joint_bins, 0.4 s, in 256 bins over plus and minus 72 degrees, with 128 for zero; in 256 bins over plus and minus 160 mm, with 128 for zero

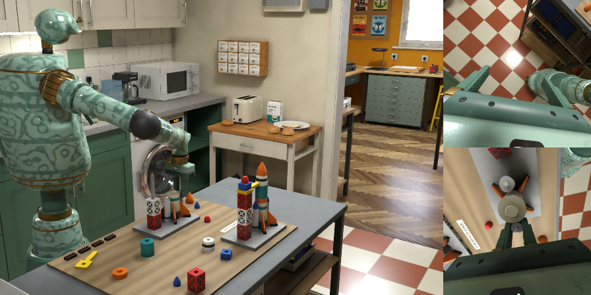R joints 70 48 -97 97 94 -81 47, 428 -263 110, 0 0 -100, -49 87 0, 20. L joints -53 48 58 132 109 -88 0, 264 443 271, 43 -25 -87, -51 -86 0, 110. Torso joints 463. Base. Camera -153 -1830 759, 42 87 -27, 90 -43 0

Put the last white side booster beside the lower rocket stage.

126 127 128 126 126 130 127 1 128 128 128 128 128 128 128 255 128 128 128 128
